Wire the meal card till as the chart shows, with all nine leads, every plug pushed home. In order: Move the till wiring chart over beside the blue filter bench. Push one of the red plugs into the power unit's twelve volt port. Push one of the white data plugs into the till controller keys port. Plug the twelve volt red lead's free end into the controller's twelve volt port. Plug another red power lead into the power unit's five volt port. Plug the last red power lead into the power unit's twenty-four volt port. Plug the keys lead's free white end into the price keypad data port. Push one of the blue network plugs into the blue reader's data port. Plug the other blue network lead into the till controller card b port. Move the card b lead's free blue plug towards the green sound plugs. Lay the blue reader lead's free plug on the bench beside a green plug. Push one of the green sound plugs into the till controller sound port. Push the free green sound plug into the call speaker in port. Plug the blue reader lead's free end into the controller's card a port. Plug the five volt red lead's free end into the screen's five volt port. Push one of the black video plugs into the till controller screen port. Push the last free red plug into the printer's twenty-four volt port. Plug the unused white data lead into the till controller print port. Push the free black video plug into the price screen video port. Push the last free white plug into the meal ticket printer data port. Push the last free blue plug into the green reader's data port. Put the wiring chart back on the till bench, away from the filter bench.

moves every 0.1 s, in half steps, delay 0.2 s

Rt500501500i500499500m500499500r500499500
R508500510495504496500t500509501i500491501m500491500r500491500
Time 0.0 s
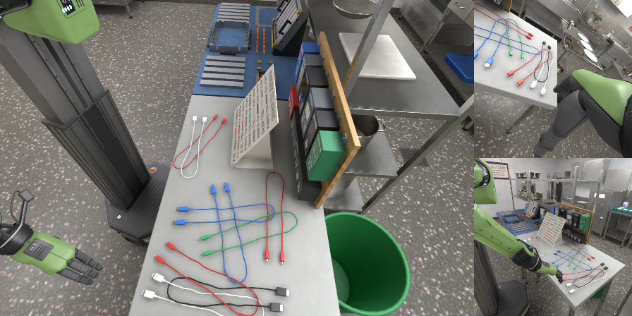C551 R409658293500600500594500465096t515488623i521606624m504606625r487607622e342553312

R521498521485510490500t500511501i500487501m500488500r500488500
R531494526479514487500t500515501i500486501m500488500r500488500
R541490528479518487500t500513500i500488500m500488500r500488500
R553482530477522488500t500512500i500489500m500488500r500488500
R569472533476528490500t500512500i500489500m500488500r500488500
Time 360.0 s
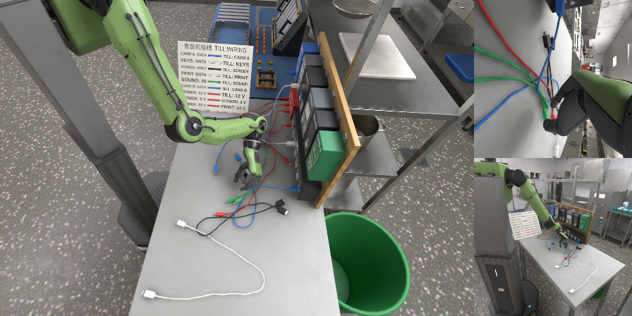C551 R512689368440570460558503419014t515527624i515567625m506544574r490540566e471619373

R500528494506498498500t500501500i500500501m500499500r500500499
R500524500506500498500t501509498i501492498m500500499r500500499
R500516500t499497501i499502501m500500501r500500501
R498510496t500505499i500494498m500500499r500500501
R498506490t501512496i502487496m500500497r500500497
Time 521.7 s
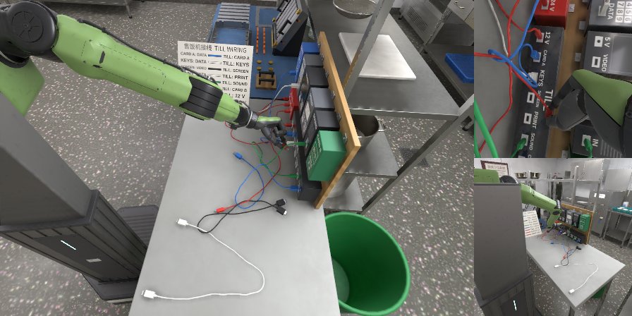C551 R552667404558551436578490562001t511534625i518555627m506545563r490543555e485588372

R500452500e500456500
R500454500e500458500
R499460497e498460499
R499470497t507517495i501484494e496470498
R498486499
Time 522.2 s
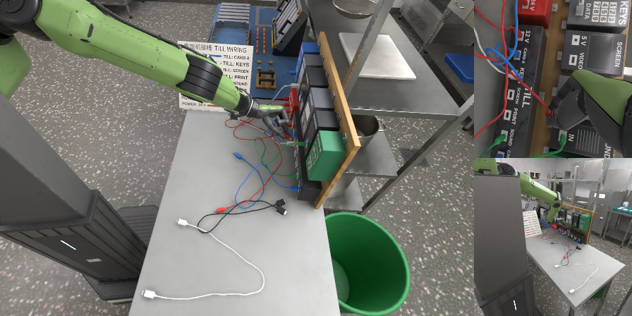C551 R552654404558551436577490563001t511534625i518555627m506545563r490543555e485576372

hold
hold
hold
Rt503518494
hold
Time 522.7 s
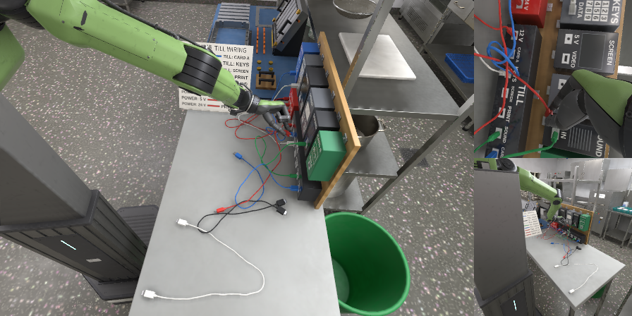C551 R552651404557551436578491562002t514533625i516555626m506545563r490543555e484574372

R498496508500498500500
R497490532501490503500
R496484556502480505500
R496482570501474507500
R495484572500472509500
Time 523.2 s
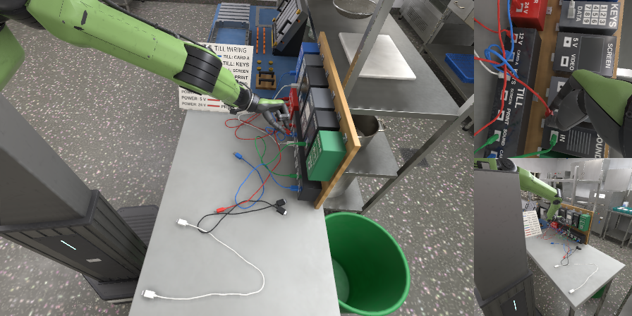C551 R551650408560552440574491566002t513533625i516555626m506545563r490543555e485572373

R495484567500470509500t503518495
R496486561498470508500
R496488556497472510500
R497488555497472510500
R495488554496472509500
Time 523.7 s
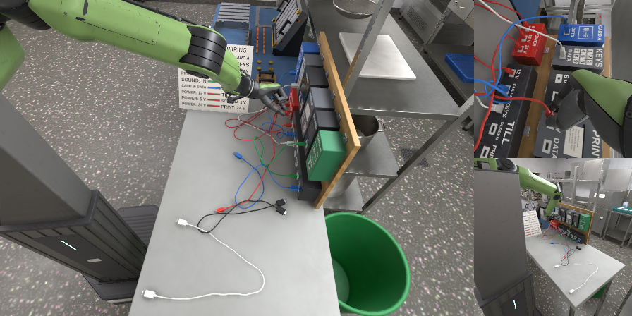C551 R551646427570557457554497584002t511533625i516555626m506545563r490543555e488565379

R495488551496472509500
R495488549497472510500
R497488550497472510500
R502490546496474509500
R510490538497476510500
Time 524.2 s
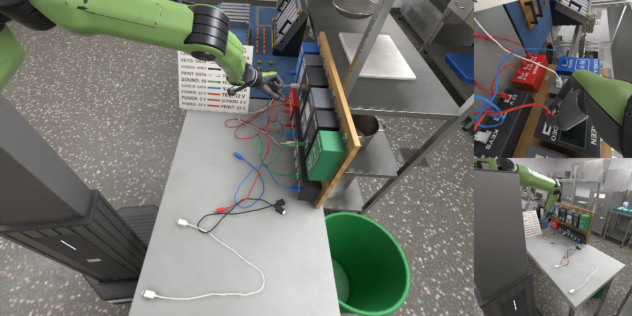C551 R550643442574562474530504595002t511533625i516555626m506545563r490543555e490557385

R527494527500478509500
R534498513502482505500
R521500504t505521493i504481492
Rt505524492i504478491
Rt505519494i500483493
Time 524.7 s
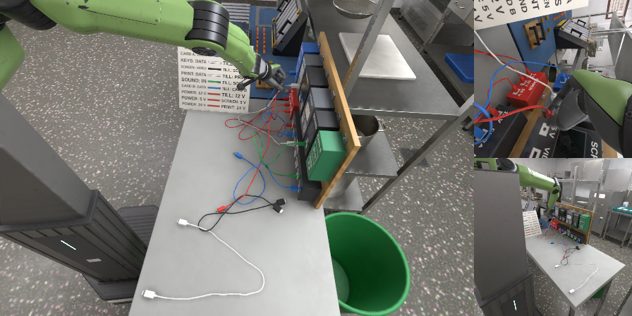C551 R555642450574566487511507599002t511533625i516555626m506545563r490543555e489558385

R499498502t509514496i496486494
Rt512514497
Rt513516496i502485494
Ri502486494
hold
